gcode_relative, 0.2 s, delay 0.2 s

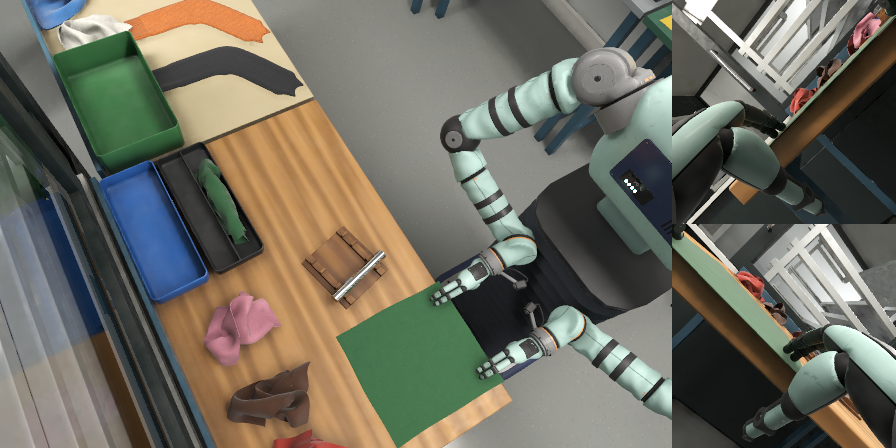R 376 -73 783, 56 -1 -83, 83 -1 56, 81, tips 13 -7 104, 18 87 104, 4 87 105. L 382 107 778, 67 -1 -74, -74 1 -67, 80, tips 12 7 104, 18 -85 105, 3 -86 105. Base. Camera 854 40 1938, -27 -31 -91, -86 49 8

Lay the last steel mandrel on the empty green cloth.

T1 G91 G1 X-4.9 Y0.8 Z-0.9 A0.0 B-1.3 C0.0 S66.7
T1 M100 (index) -0.9 -1.3 0.9
T2 G91 G1 X-4.9 Y0.1 Z-0.9 A-0.1 B-2.7 C0.0 S64.6
